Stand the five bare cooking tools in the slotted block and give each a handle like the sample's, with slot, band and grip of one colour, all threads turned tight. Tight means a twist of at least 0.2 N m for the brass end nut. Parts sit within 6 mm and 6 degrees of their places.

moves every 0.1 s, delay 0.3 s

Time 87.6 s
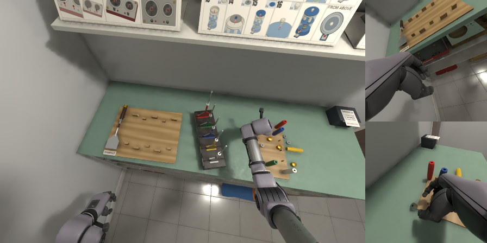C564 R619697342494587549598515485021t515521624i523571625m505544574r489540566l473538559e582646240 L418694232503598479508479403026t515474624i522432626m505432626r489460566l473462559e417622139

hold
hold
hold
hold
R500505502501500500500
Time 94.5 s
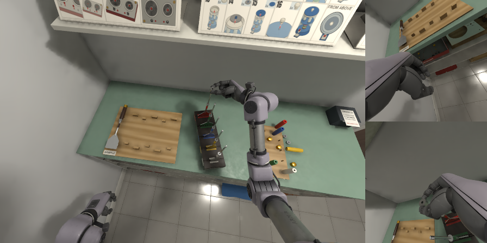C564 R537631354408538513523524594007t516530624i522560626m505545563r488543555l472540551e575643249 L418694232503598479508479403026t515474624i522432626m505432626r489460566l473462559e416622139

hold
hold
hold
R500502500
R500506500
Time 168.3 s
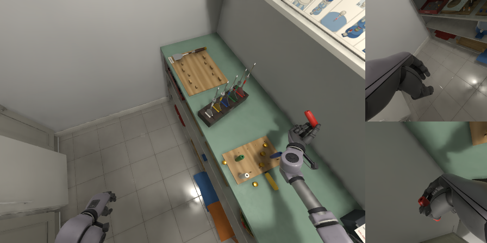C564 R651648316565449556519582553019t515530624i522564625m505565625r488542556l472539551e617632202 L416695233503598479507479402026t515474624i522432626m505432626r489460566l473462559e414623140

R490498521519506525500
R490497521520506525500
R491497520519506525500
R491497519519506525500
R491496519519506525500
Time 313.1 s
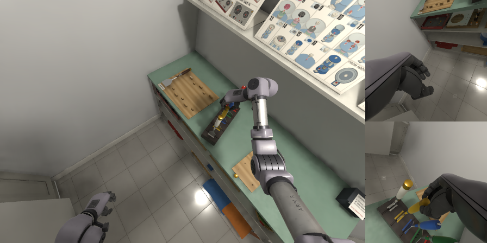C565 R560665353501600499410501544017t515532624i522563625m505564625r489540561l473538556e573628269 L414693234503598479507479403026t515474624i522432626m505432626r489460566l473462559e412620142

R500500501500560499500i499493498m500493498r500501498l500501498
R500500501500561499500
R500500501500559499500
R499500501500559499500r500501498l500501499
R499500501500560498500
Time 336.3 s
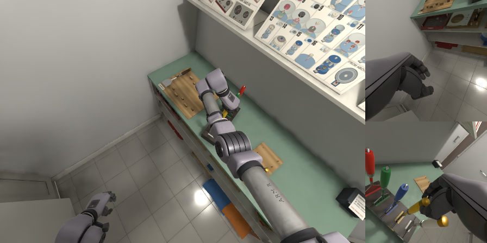C565 R560666353500600500590500456016t515531623i522564625m505562624r488543555l472540551e539611283 L414693234503598479507479403026t515474624i522432626m505432626r489460566l473462559e412620142

Rt500499500i500501500m500500499
R500499500500497500500m500500499
R500498500500487500500m500501500
R500498500500474500500t500500499i500501500m500501500
R500499500500460500500t500499500i500502500m500502500
R500500500500449500500t500496500i500504500m500504500
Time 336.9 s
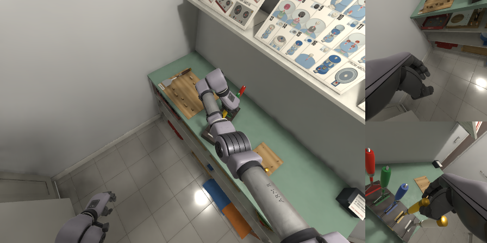C565 R560665353500600500591500458020t515529624i522565625m505563624r488543555l472540551e539611283 L414693235503598479507479403026t515474624i522432626m505432626r489460566l473462559e412620142

R500501499500445500500m500504500
R500500499501444500500i500501500r500499501l500500501
R500500500501443500500m500502500r500498504l500498504
R500500500501442500500i500499500r500499505l500499504
R500500500501443500500t500499501i500501500m500501501r500499505l500499505
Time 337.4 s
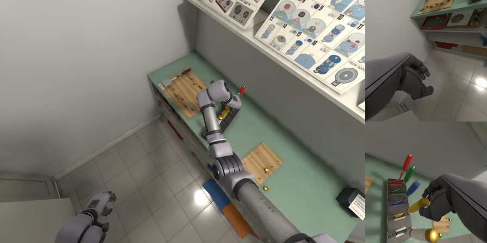C565 R560665353499600499595501531026t515526624i522569625m505567624r488543555l472540551e539631265 L414693234503598479507479403026t515474624i522432626m505432626r489460566l473462559e412620142

R500500500501443500500r500499506l500499505
R500500500501443501500r500499505
R500500500500442501500t500499500r500499504l500499503
R501500499500442501500
R500499500500442501500
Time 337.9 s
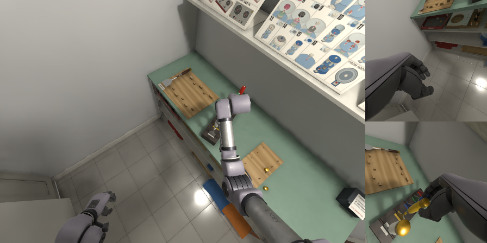C565 R560665353501600499522501598030t515525624i522570625m505569625r489541562l473538556e551641253 L414693234503598479507479403026t515474624i522432626m505432626r489460566l473462559e412620142

R500499500499443502500
R501499501499444502500m500501500
R501499500499453502500
R501499500499464502500
R500499500499481501500
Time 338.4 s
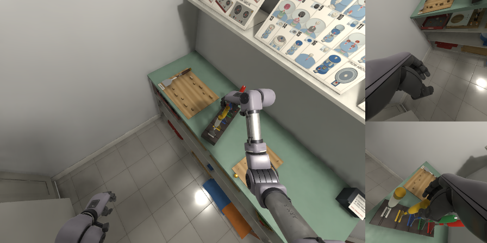C565 R560665353502600500427501568031t515524624i523570625m505569625r489540566l473537559e572635260 L414693234503598479507479402026t515474624i522432626m505432626r489460566l473462559e412620142

R500499500
R500500499500499500500
hold
hold
hold
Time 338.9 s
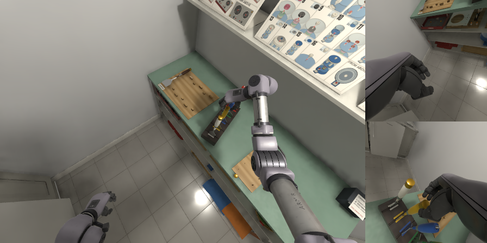C565 R560665353500600500402500521031t515524624i523570625m505570625r489540566l473537559e573625272 L414693234503598479507479403026t515474624i522432626m505432626r489460566l473462559e412620142

hold
R501500502500493500500t500504500i500497500m500496500
R502500503500487500500t500507500i499493500m500493500
R501499502500491500500t500510500i499490500m500490500
Rt500508500i499492500m500495500
R500501499499499500500t501512496i500495498m500495497r500500499l500500499
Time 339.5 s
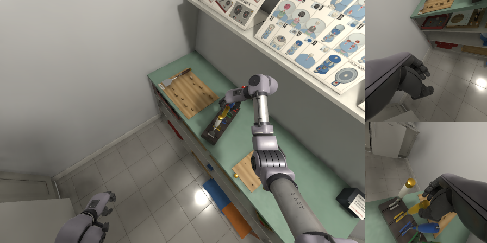C565 R560665353500600500402500517030t515524624i522570625m505570625r489540566l473537559e573624273 L414693234503598479507479403026t515474624i522432626m505432626r489460566l473462559e412620142

Rt504529488i499488495m500488493r500500497l500500498
R500500500500500500500t506542477i498481491m500481489l500500497
R500500500500502500500i498479491m500480490r500500497
R500500501500513500500t505540478i498478490m500478489r500500497l500500498
R500500500500526500500i498478491l500500498
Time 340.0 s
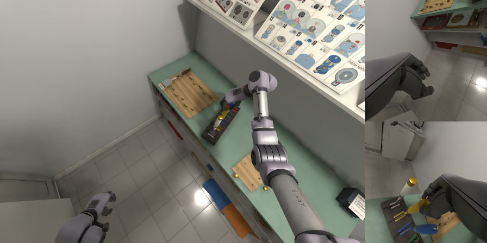C565 R561665353500600500400500509017t515531624i522563625m505563625r489540565l473537558e572621276 L414693235503598479507479402026t515474624i522432626m505432626r489460566l473462559e412620142

R499500498500541499500r500500497l500500498
R499500499500552499500
R498500499501557500500t508540478r500501497l500501498
R498500499501558500500
R498500500501557500500
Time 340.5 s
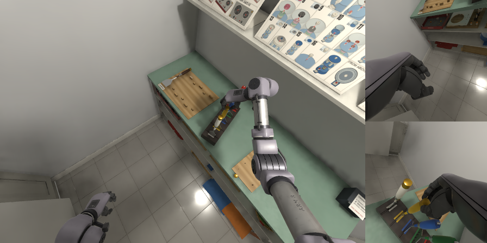C565 R561665353501600499409501542015t513533624i522562625m505563625r489540560l473537555e574629268 L414693234503598479507479403026t515474624i522432626m505432626r489460566l473462559e412620142

R499500501500557500500t509540478r500501499l500501498
R499500501500558499500
R499500501500558499500
R499500501500558499500r500501499l500501499
R500500501499557499500
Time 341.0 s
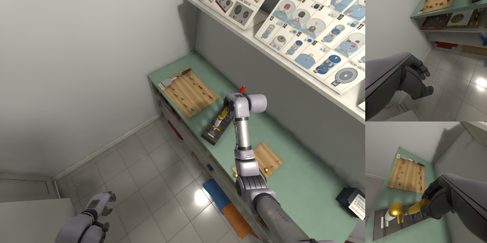C565 R560665353499600499490501600014t513533624i522562625m505563625r488541557l473539553e559641253 L414693234503598479507479403026t515474624i522432626m505432626r489460566l473462559e412620142

R499500501499557499500
R499500500499559499500
R499500500499558499500
R500500500498555499500
R500499500498546499500
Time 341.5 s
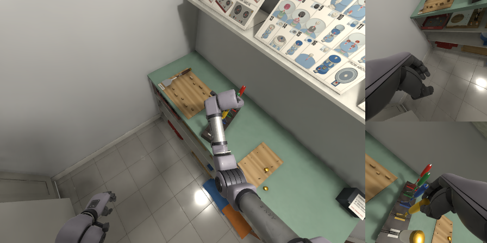C565 R560665353498600500581501559014t514533624i522562625m505563625r488542556l472540551e541636259 L414693234503598479507479403026t515474624i522432626m505432626r489460566l473462559e412620142

R501499499499536500500
R501499499499521500500
hold
hold
hold
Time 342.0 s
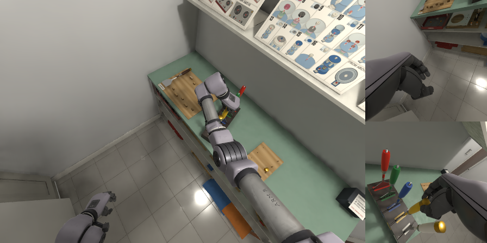C565 R560665353500600501596500473014t514533624i522562625m505563625r488542556l472540551e539617278 L414693234503598479507479402026t515474624i522432626m505432626r489460566l473462559e412620142

hold
hold
hold
R499499501
hold
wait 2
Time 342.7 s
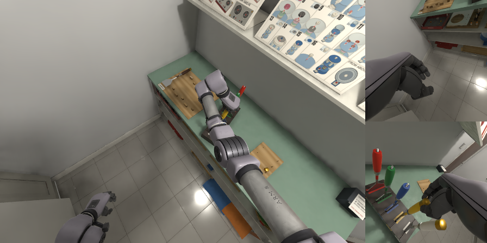C565 R560665353500600500595500467014t513533624i522562625m505563625r488542556l472540551e539615280 L414693234503598479507479403026t515474624i522432626m505432626r489460566l473462559e412620142

Rt505522491i499489496m500488495
R499499501t500501500i500499500m500499500
R499499501500499500500t500499500i500501500m500501500
R500499500500497500500
R501500500500487500500t500501500i500501500m500501500
R500500500500474500500t500500499i500501500m500501500
R500500499500459500500t500496500i500504500m500505500
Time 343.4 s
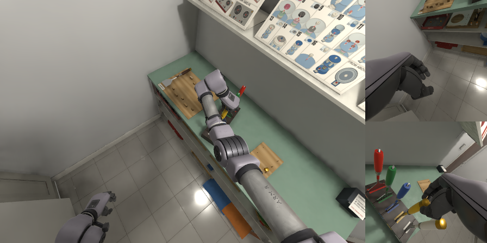C565 R560665353500600500595500469019t513530624i522563625m505565625r488542556l472540551e538614280 L414693234503598479507479403026t515474624i522432626m505432626r489460566l473462559e412620142

R500500499500449500500t501492500i501507500m500507500r500498505l500499504
R500501499500445500500t502493500r500497506
R500501499501444500500t502497500i500503500m500502500r500498507l500499505
R500500499501443500500t501500500i500499500m500498500r500500505l500499505
R501500499500442500500i500499500r500500504
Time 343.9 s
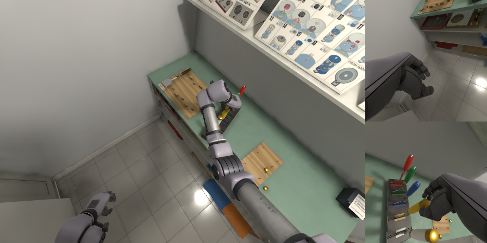C565 R560665353500600499594501533030t514525624i522569625m505571625r488541558l472539553e538629267 L414693234503598479507479403026t515474624i522432626m505432626r489460566l473462559e412620142

R500500500500442500500l500499503
R500500500501443501500
R500500499500442501500
R500500499500442501500
R500500500500442502500
